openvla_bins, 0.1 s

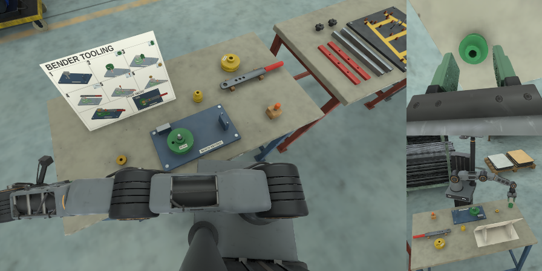R -482 182 629, -7 7 99, 98 -19 8, 52. Base. Head 3 66. Camera 1591, 0 -41 -91

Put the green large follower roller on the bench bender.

127 128 129 128 127 125 142 128 128 128 128 128
